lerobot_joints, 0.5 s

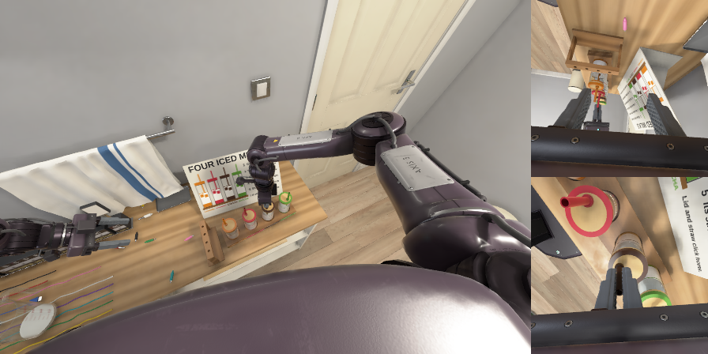R joints 80 17 -111 80 -70 -2 74, 454 -74 169, -10 -4 -99, 98 -18 -9, 7. L joints 80 90 -111 90 -45 44 -156, 393 407 255, 18 -69 -70, 95 30 -5, 70. Torso joints 890. Base. Camera 127 -10 830, 57 -10 -82, -18 -98 0
{"right_j1.pos": 80.1, "right_j2.pos": 16.8, "right_j3.pos": -110.6, "right_j4.pos": 80.1, "right_j5.pos": -69.8, "right_j6.pos": -1.8, "right_j7.pos": 74.3, "right_grip.pos": 6, "left_j1.pos": 80.3, "left_j2.pos": 90.2, "left_j3.pos": -110.7, "left_j4.pos": 89.6, "left_j5.pos": -45.2, "left_j6.pos": 44.0, "left_j7.pos": -156.1, "left_grip.pos": 63, "t1.pos": 890.0, "forward.pos": 0.0, "left.pos": 0.0, "turn_left.pos": 0.0}

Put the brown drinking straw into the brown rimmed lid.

{"right_j1.pos": 79.2, "right_j2.pos": 21.1, "right_j3.pos": -110.9, "right_j4.pos": 86.5, "right_j5.pos": -64.9, "right_j6.pos": -8.0, "right_j7.pos": 75.5, "right_grip.pos": 4, "left_j1.pos": 80.3, "left_j2.pos": 90.2, "left_j3.pos": -110.7, "left_j4.pos": 89.5, "left_j5.pos": -45.2, "left_j6.pos": 44.0, "left_j7.pos": -156.1, "left_grip.pos": 63, "t1.pos": 890.0, "forward.pos": 0.0, "left.pos": -0.1, "turn_left.pos": 0.0}
